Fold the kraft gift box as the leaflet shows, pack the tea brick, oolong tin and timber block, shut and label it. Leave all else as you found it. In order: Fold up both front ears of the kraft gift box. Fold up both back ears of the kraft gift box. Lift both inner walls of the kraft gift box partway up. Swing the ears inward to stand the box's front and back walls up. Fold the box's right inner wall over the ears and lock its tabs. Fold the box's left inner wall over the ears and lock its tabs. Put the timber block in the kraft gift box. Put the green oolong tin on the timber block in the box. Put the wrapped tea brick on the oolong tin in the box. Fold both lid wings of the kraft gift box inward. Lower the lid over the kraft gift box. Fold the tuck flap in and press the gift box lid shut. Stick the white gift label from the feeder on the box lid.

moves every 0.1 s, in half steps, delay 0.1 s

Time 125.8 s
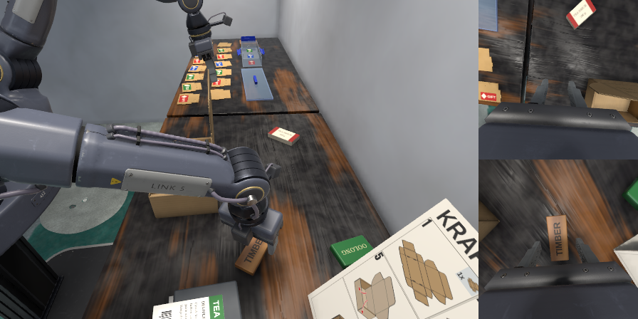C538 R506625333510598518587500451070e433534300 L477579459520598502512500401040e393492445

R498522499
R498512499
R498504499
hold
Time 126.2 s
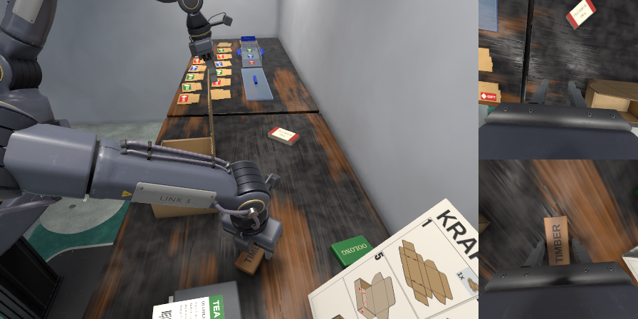C538 R506630333510598518587500451045e434536300 L477579459520598502512500401040e393492445

hold
hold
R498500499500500500497
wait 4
L500498500
L500496500
hold
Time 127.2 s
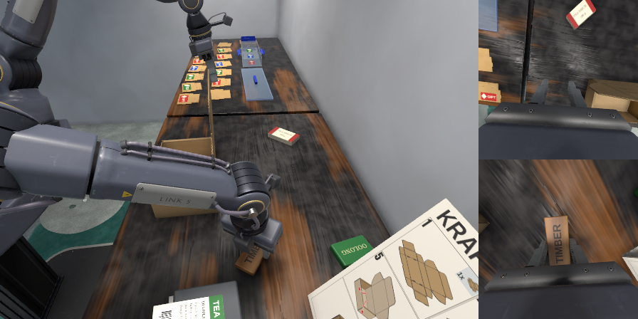C538 R506630333510598518587500451045e434536300 L478579459520598502512500401040e393493445

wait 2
R498496499
R496486499
R494448500501502498500
R490410498501504498500e481446489
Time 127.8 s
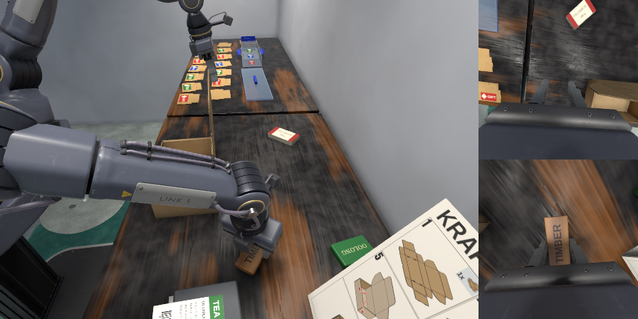C538 R506628333510598518587500451045e433532299 L478579459520598502512500401040e393493445

R482396496500508500500e473436488
R476394491500512500500e466430489
R473396492500514500500e463434491
R471398491500514500500
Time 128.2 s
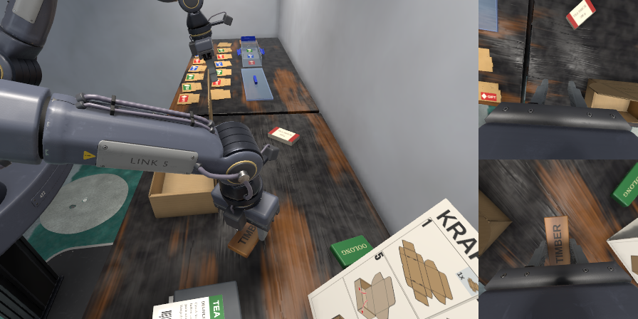C538 R502606331512598517583500444045e425517296 L478579459520598502512500401040e393493445

R471398491500514500500
R471400491499514502500
R471396491499514502500
R472400490500514500500
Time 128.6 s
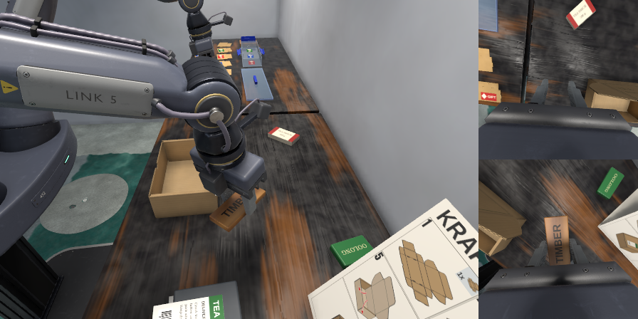C538 R496583329514598516577500436045e415504296 L478579459520598502512500401040e393493445

R472400490500514500500
R471398491500514500500
R473396492500514500500
R470400495500514500500
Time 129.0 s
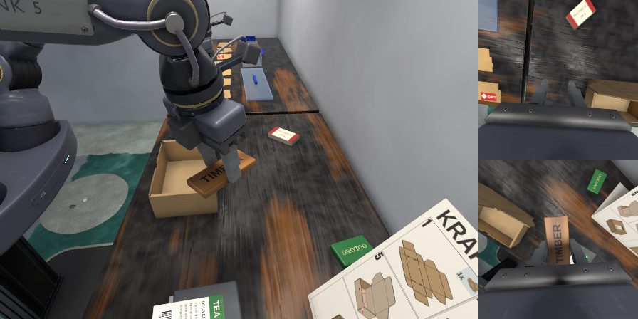C538 R491561327516598514569499428045e405494296 L478579459520598502512500401040e393493445

R460412509500516500500
R448428530500516500500
R439460554499514502500
R432484573502514501500
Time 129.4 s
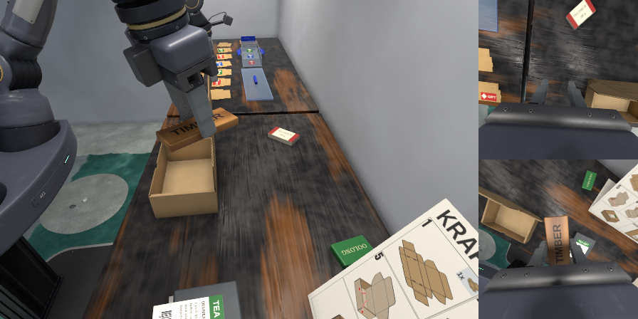C538 R482544331517598512560499420045e396487298 L478579459520598502512500401040e393493445

R430498581502514501500
R430500579500514500500
R432500579500514500500
R433498577500514500500
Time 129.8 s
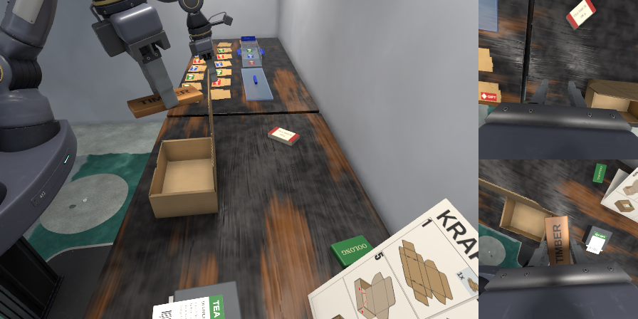C538 R467544349518598510551499414045e388482301 L478579459520598502512500401040e393493445

R430498581500514500500
R433502577502514501500e498494516
R446522572502514501500
R463548565500516500500
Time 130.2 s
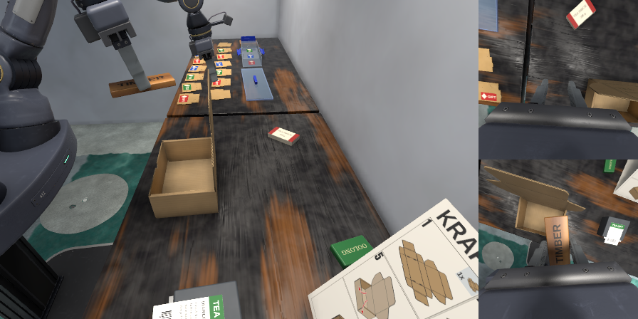C538 R452545366520598509541500409045e387480305 L478579460521598502512500401040e393493445

R488572551500516500500
R505590538502514501500
R515596529502514501500
R516596527500514500500
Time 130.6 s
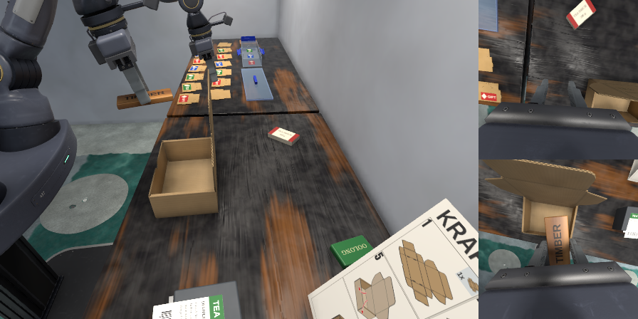C538 R451562377520598506531500405045e396483313 L478579460520598502512500401040e394493445

R515594529500514500500
R515596529500514500500
R515596529501514498500
R515596529501514498500
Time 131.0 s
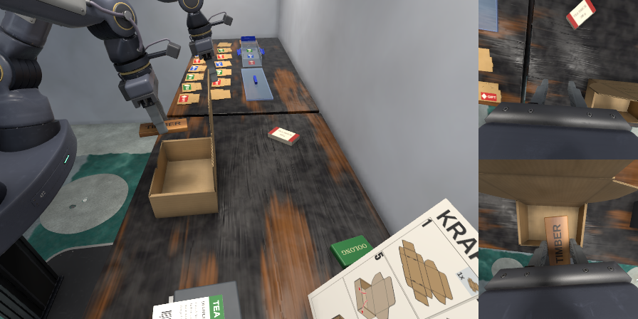C538 R455584383520598503520499402045e407489325 L478579460521598502512500401040e393493445

R515594529502514501500e549546552
R514588526502512501500e545548551
R510556514501508498500e528532534
hold
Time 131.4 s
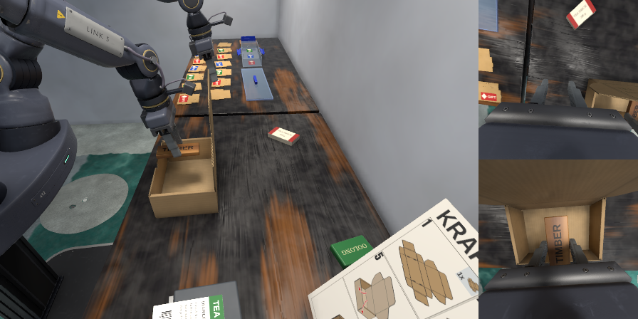C538 R458604389520598502510500401045e415498335 L478579460520598502512500401040e393493445

L496498499
R496496499
R500502500
R506524500
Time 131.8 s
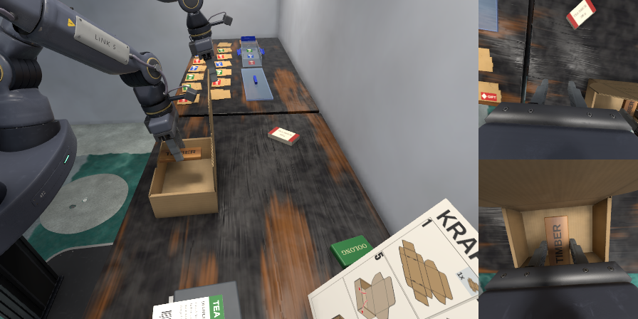C538 R458604389521598502510500400045e415498335 L478579460521598502512500401040e393493445

R513550499
R513562499
R511564498
R506562500
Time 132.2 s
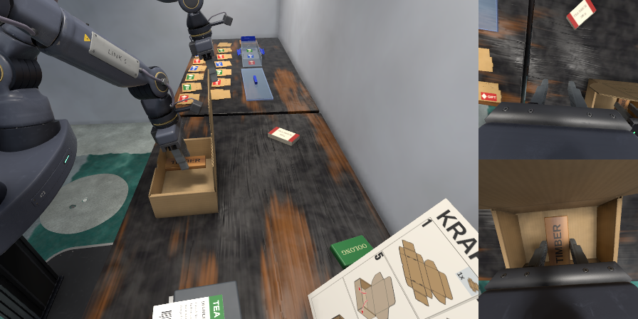C538 R461615390521598502510500400045e420505340 L478579460520598502512500401040e393493445

R504560500
R503546499
R499534497
R498518499
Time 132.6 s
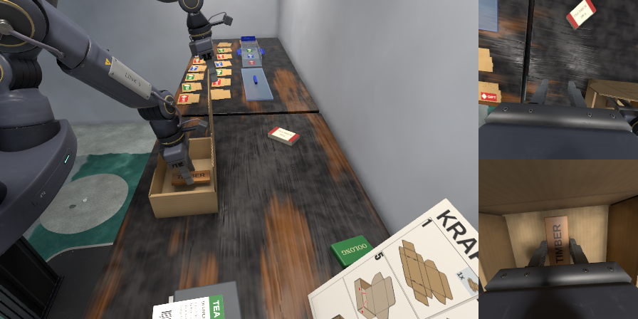C538 R462627390521598502510500400045e423511344 L478579460521598502512500401040e393493445

R498508499500500500515
hold
hold
hold
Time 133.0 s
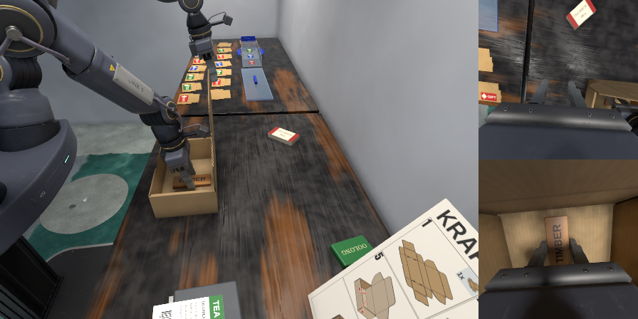C538 R462629390521598502510500400059e424512345 L478579460521598502512500401040e393493445

hold
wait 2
R498494499
R498482499
R494446498
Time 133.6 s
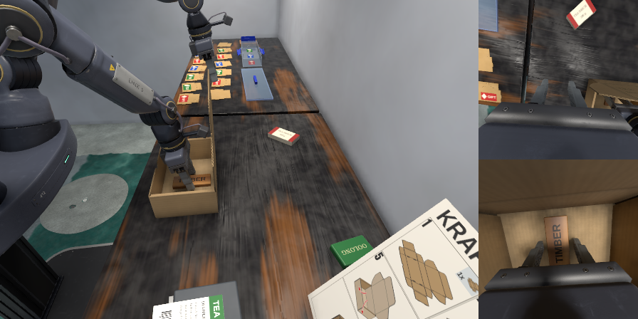C538 R462628390521598502510500400060e423511344 L478579460520598502512500401040e393493445

R490412498
R487396495e471448453
R487402484500500500481
R488424451500500494500
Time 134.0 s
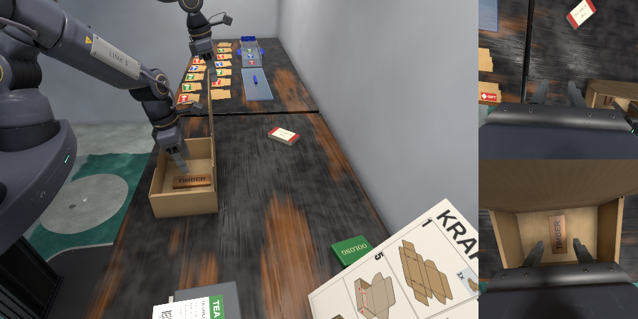C538 R460608388521598502510500400060e417500335 L478579460520598502512500401040e393493445

R489450419501500485500
R490466400502498484500
R491474398501498485500
R491476397502500484500
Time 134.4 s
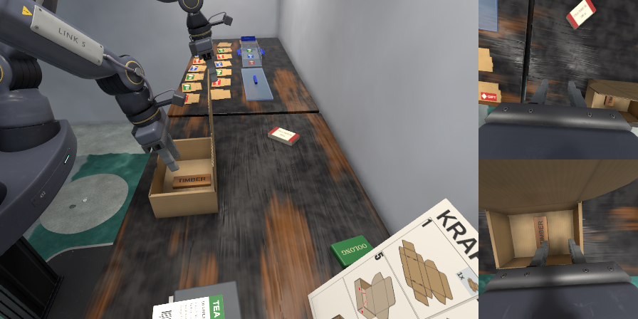C538 R458599369532595503511500401041e405488322 L478579460520598502512500401040e393493445

R490478400502500484500
R490476396502500484500
R491476398502498484500
R491476398501498485500
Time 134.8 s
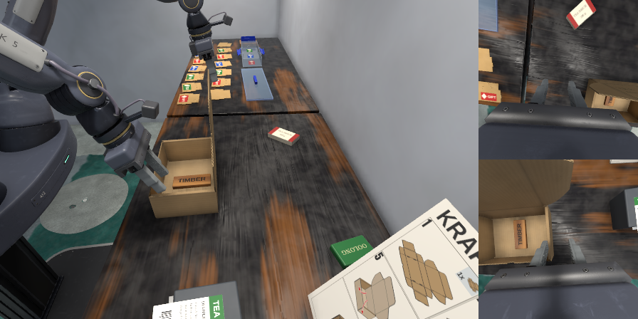C538 R456594346544590506512500401041e392482310 L478579460520598502512500401040e393493445

R490478407501500485500
R492486442
R497496480499500497500
hold
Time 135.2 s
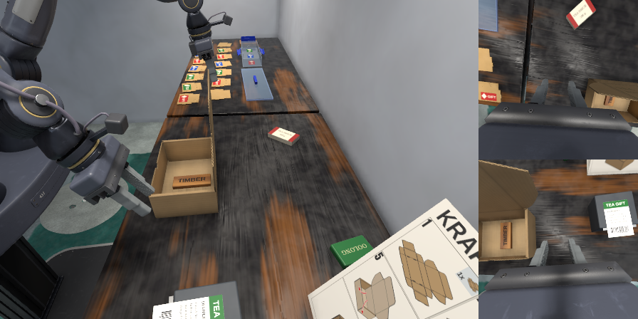C538 R455591333549587506512500401041e384479304 L477579459521598502512500401040e393493445

hold
R497498501
hold
B502498501
B510492505
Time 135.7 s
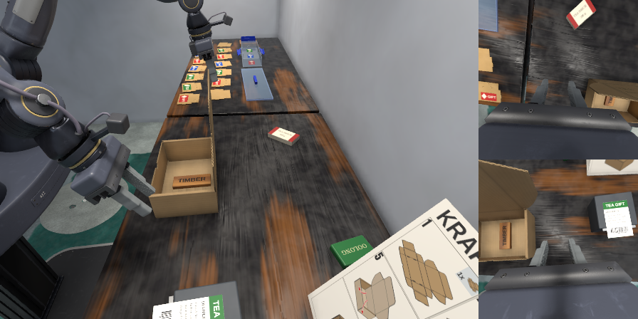C538 R455591333549587506512500401041e384479304 L478579460521598502512500401040e394493445

B521483511
B531474517
B538468521
B544464524
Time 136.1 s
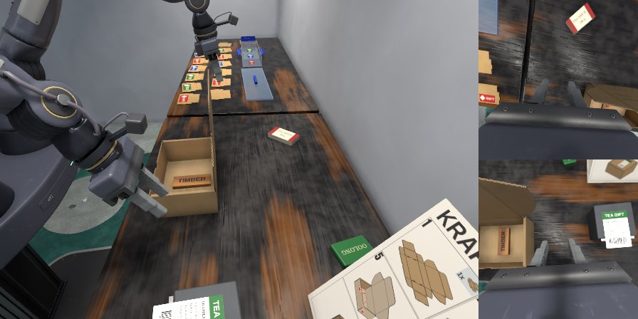C538 R468591331549587508516500401041e401480298 L485579458520598503516500401040e404493439

B546463525
B546463525
B543464523
B539468521
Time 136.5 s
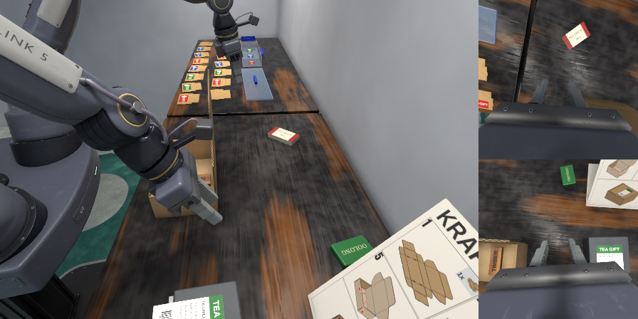C538 R493591328548587511523500403041e428479290 L501579456520598505523500403040e420493431

B532474517
B523482512
B511491506
hold
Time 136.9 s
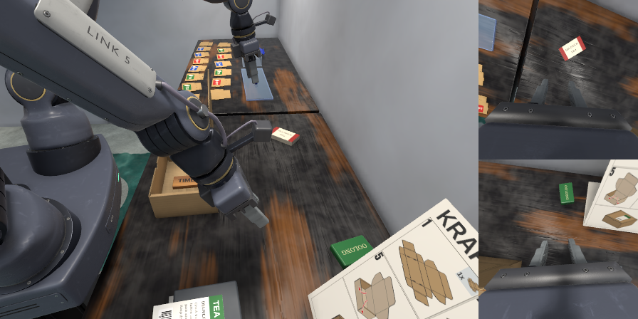C538 R509592326547587514528500404041e442479286 L511579454520598506528500404040e429493427

hold
hold
hold
hold
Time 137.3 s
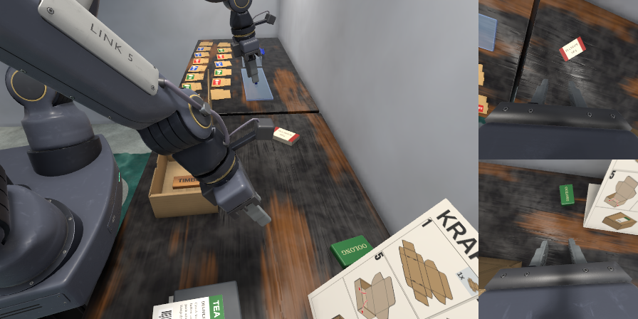C538 R508591327548587514528500404041e442479287 L510579455520598506528500404040e429493427

hold
hold
R533518510497500509540 L512520496500514496540
R567538521496500518500 L525544495498530493540
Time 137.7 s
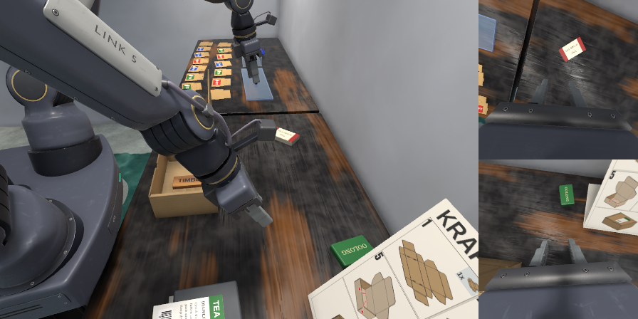C538 R509591327547587513528500404041e446481288 L510579455520598505527500404040e430494428

R583548524494500521500 L534556494498536493540
R577544522494500521500 L533552493499536491540
R575542523494502521500 L529548491497536490529
R578542525494502521500 L530550494497536490500
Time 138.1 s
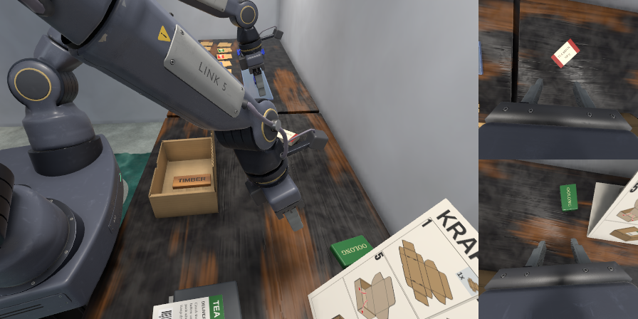C538 R527602332532594509528500404065e467494291 L518591454527596498500498400075e435501434

R580544525494500521500 L531552492497534490500
R580544521495500519500 L531550492497534490500
R579540506495500519500 L530548494499534491500
R579538489492500521500 L530550494500534489500
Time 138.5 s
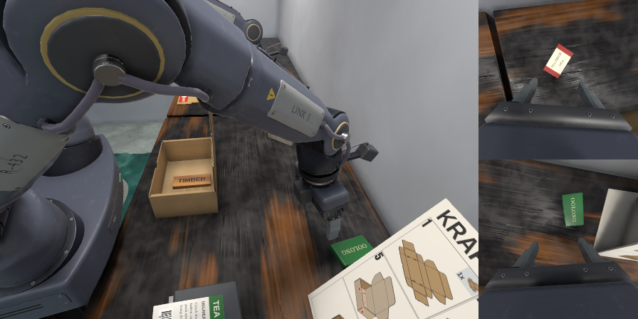C538 R544612337516599505527500404081e484513296 L525603452531594488473497404082e440512441

R574536468492502521500 L531550492499536491500
R566532454495502519500 L531552492497536490500
R540518466498500510500 L531550492497534490500
R514504486499500502500 L526548493499532491500
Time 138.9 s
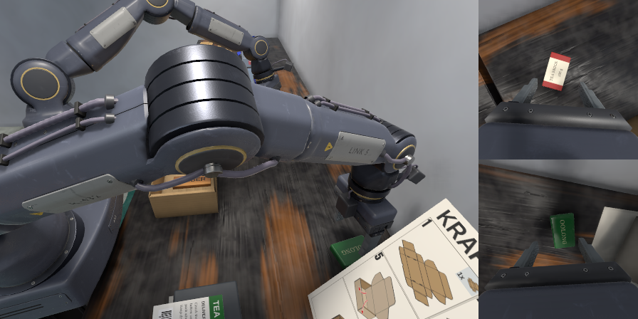C538 R559620331500600500527501404081e492533301 L532614451533592478449498414082e445527446

L515526495500520494500
L503508499
hold
hold
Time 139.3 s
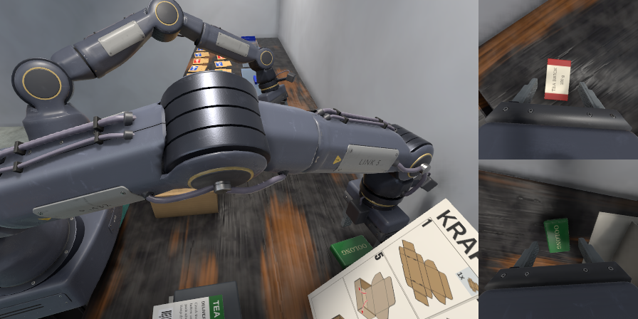C538 R560620330500600500527500404081e492533301 L535619450534591474439500421082e447533447

R496522499500494500500 L508518495500502500500
R494546500500490500500 L517540489
R496548500 L512544490
R498534499501498498471 L503532497500500500473
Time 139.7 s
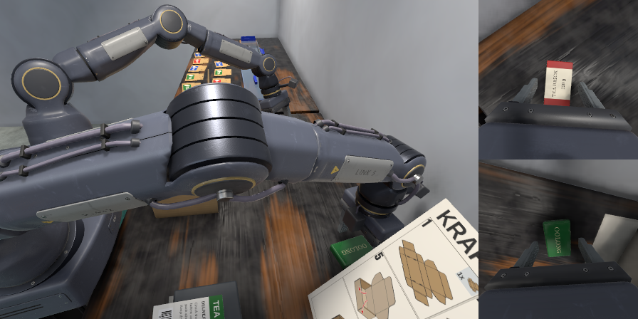C538 R560627330500600500531500405081e493537301 L538626449533591474438500422082e450539446

R496522499 L497522501
R496512499500500500500 L498514499
R498504499
hold
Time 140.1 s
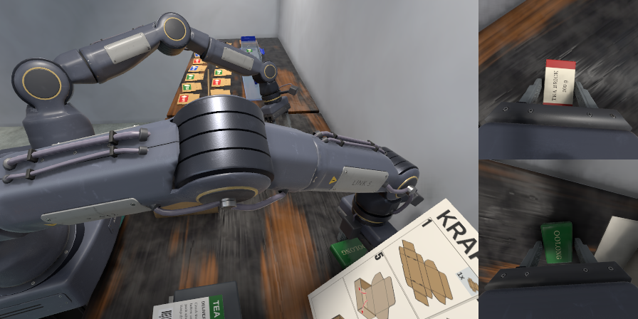C538 R559631330500600500531500405055e494539301 L538630449533591473438500422057e450542446

hold
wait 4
L496496499
hold
hold
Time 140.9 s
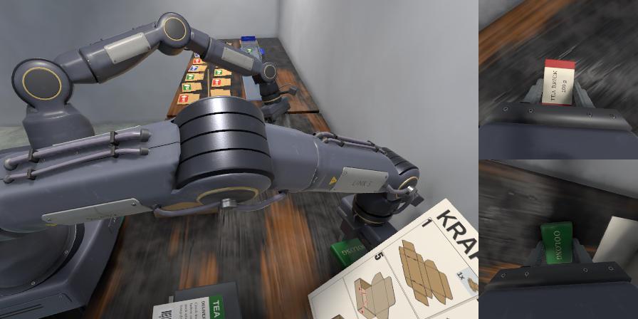C538 R559631330500600500531500405055e494539301 L538630449533591474438500422058e450542446

hold
R498496499 L498494499
R497486501 L496484500
R492456505e496478494 L490456503500496500500
R484428515e489458494 L485434507500490500500
R468426529 L473438516501480498500
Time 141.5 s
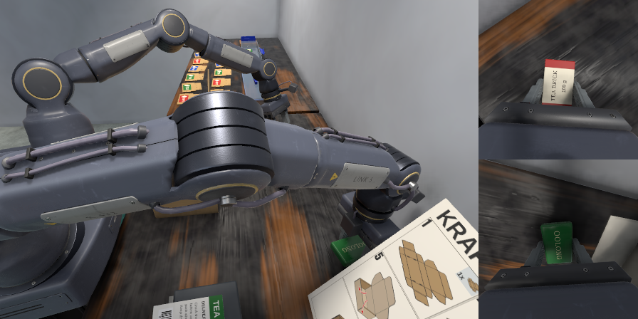C538 R559625331500600500531500405055e492533300 L537624450533591474440500420058e448534447

R451438541500502500500 L462460522500470500500
R442440530 L457470525500466500500
R440436507 L457470525500466500500
R440434490 L457470525500466500500
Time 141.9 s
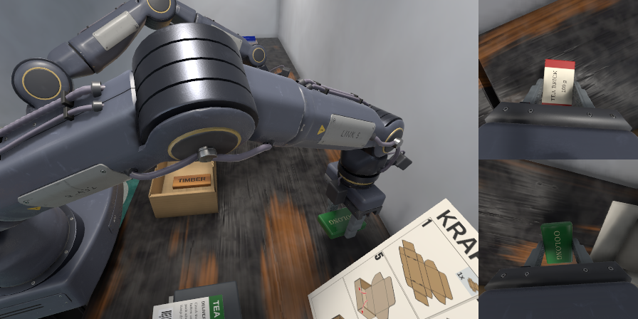C538 R548611338500600500530500405055e486517299 L529615454539591483459500409058e440520448

R440434482499502502500 L457470525500466500500
R439434480 L457472525500468500500
R438434477500502500500 L456472526500466500500
R438432477 L457470525500466500500
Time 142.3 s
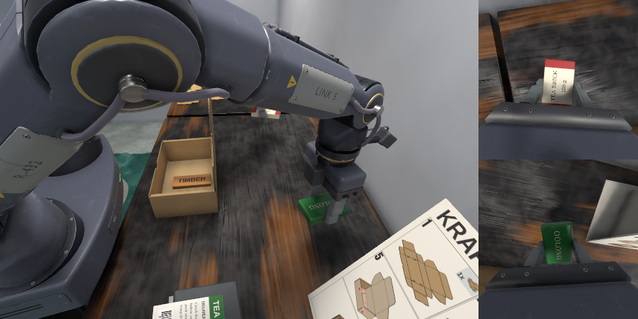C538 R535597334500600500529500404055e475502292 L520609460542591493483500401058e433509445

R438432477 L457470525500466500500
R440434478499502502500 L457470525500466500500
R446440480 L459470525500466500500
R464460487 L456470526500466500500
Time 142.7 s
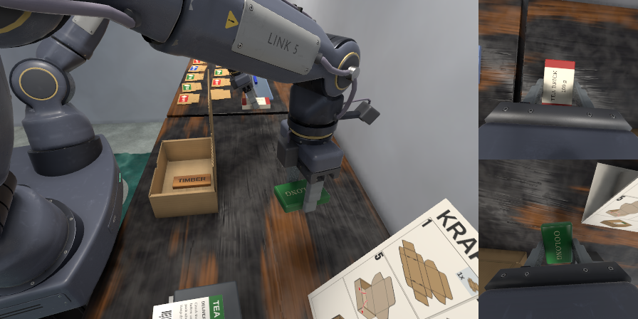C538 R522582330500600500528500404055e463491286 L511603466542591504510500400058e428500440

L459474525500468500500
L475484514500482500500
R500500500 L492494504500494500500
hold
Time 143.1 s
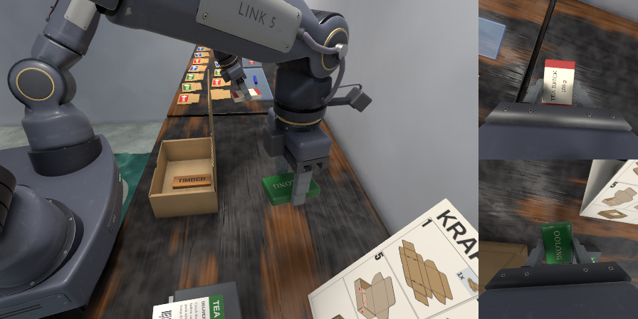C538 R519579329500600500528500404055e461490285 L504599470541590511528499404058e425496437

hold
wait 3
L499498497
hold
hold
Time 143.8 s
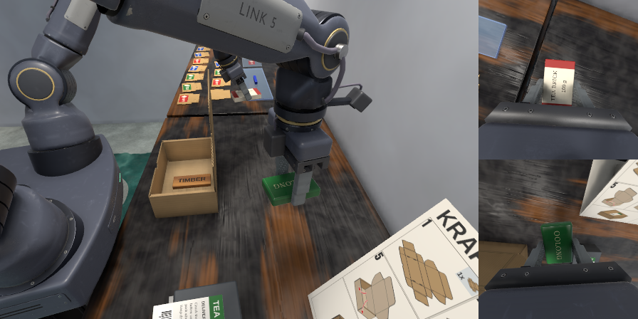C538 R519579329500600500528500404055e461490285 L504599470541590512528500404058e426495437

hold
L498498499 B498502499
B490506496
B480513491
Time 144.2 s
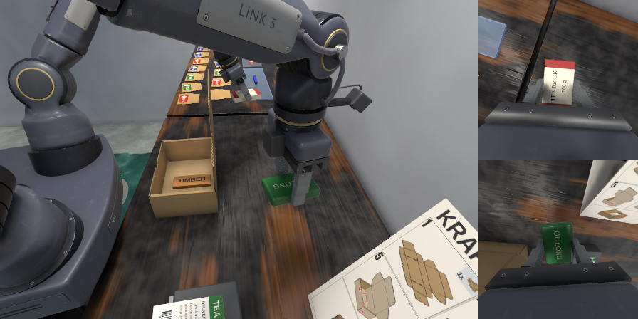C538 R518580328500600500528500404055e459490285 L504599470541591511528500404058e424495437

B470520486
B461526482
L495498502500500500500 B455530480
B450533478
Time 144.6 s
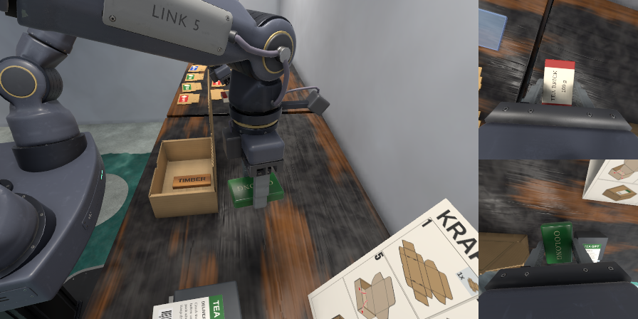C538 R498579327500600500523500403055e437490287 L491599469541591509523500403058e410495441

L500500500 B448535476
B449535476
B450534477
B454531479
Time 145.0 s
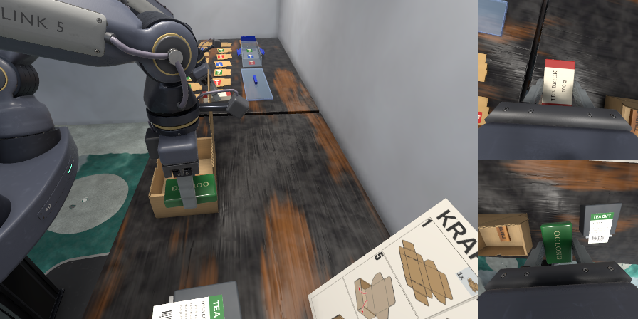C538 R471579328500600500516500401055e407490292 L474599470542591506515500401058e392496447

B460526482
B467521485
B477515490
B487508494
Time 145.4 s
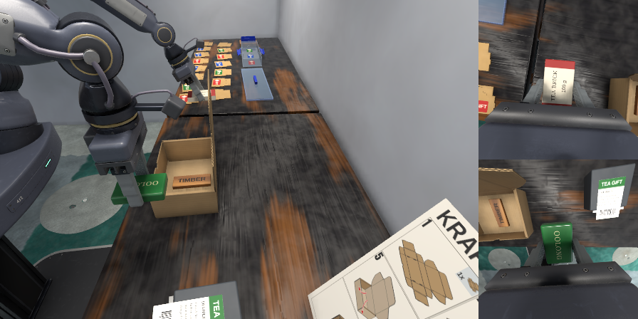C538 R453579329500600500511500401055e389490297 L462599471542591504511500401058e380496452

hold
hold
hold
hold
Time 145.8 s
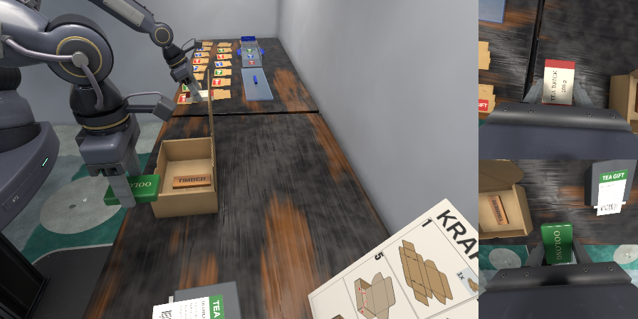C538 R452579329500600500511500401055e387490297 L462599471542591504511500401058e379496452

hold
hold
hold
R503516537
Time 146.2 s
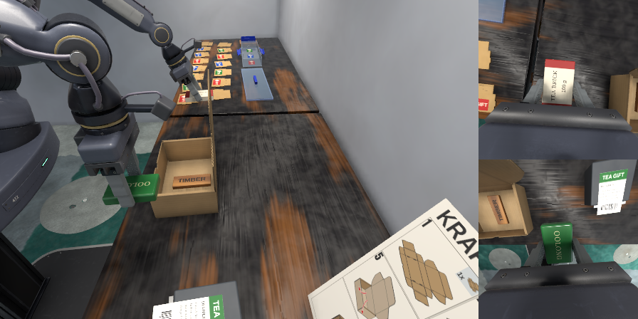C538 R452579329500600500511500401055e387490297 L462599471542591504511500401058e379496452

R506532575
R508538593
R510536589
R509536586
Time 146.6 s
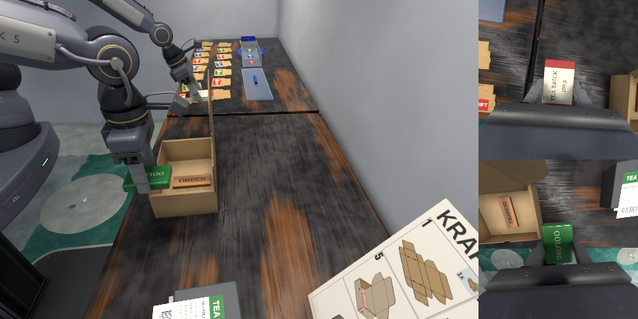C538 R454587347500600499511499401055e396495306 L462599471542591504511500401058e379496452

R508538588
R508538588
R508538588
R508536588
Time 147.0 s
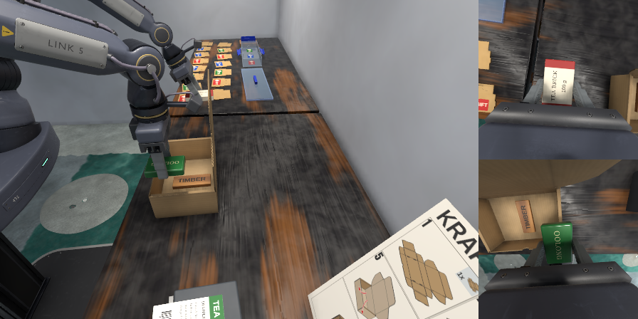C538 R456596367500600499511499401055e405502319 L462599471542591504511500401058e379496452

R510536589
R510536587501502498500
R507534579e525548558
R503520550e515534533
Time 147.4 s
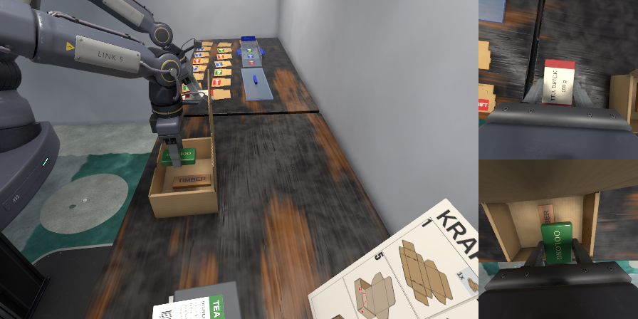C538 R459604386500600499510499400055e411511334 L462599471542591504511500401058e379495452

R501506515e507514511
R499498497e501502498
Re501502498
hold
